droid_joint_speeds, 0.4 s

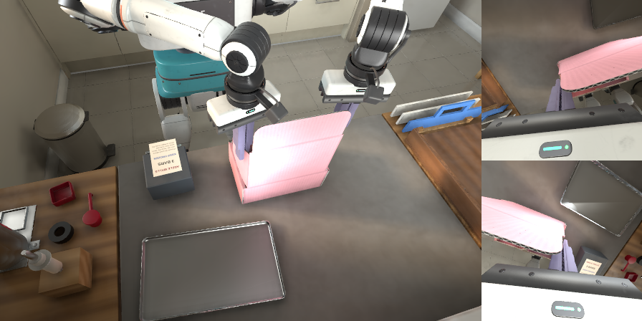R joints 123 -5 -118 57 -47 86 38, 512 34 963, 1 0 -100, 24 -97 0, 2. L joints -47 143 50 84 124 -84 22, 507 263 964, 1 0 -100, -20 -98 0, 2. Torso joints 247. Base. Camera 867 -68 1473, -54 15 -83, 24 97 2

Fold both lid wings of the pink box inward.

[0.41, 0.09, -0.16, 0.90, -0.15, -0.69, 1.18, 1.00, 0.34, -0.29, -0.13, 0.84, -0.41, 0.50, 1.16, 1.00, 0.002, 0.000, 0.000, 0.000]
